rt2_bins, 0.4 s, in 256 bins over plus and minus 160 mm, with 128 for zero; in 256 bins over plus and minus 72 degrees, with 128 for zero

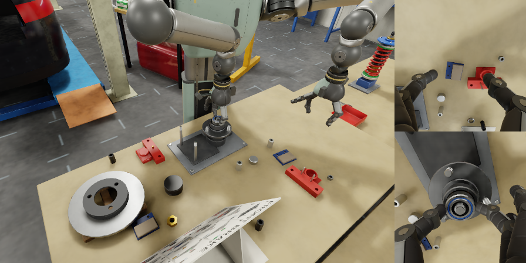R 269 -4 132, -1 -1 -100, -98 -18 1, 40, tips 0 -30 145, 23 77 145, 0 28 146, -23 78 145. L 372 344 191, 0 2 -100, 91 41 1, 68, tips 0 44 145, 23 -102 129, 0 -42 147, -23 -103 129. Base. Camera 968 -192 707, -73 11 -67, 14 99 1

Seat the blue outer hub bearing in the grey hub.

0 128 128 125 128 128 128 204 128 128 128 128 128 128 128 128 128 128 128 128 128 128 128 128 128 128 120 128 128 128 128 128 128 128 128 128 128 128 128 128 128 128
